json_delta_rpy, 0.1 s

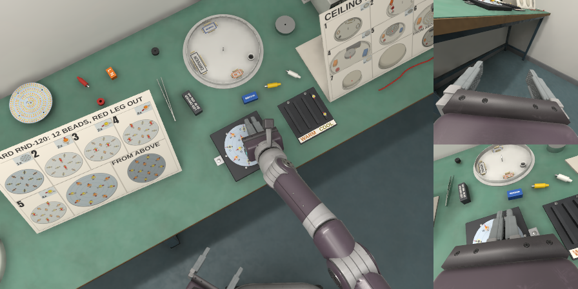R 652 121 848, 75 25 -61, 32 -95 0, 7. L 289 205 738, 82 -51 -26, -53 -85 2, 94. Base. Camera 238 216 2218, 25 0 -97, -2 -100 0

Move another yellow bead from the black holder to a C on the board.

{"right": {"position": {"x": -1.0, "y": 3.4, "z": -2.2}, "rotation": {"roll": 0.5, "pitch": -0.4, "yaw": -0.6}}}
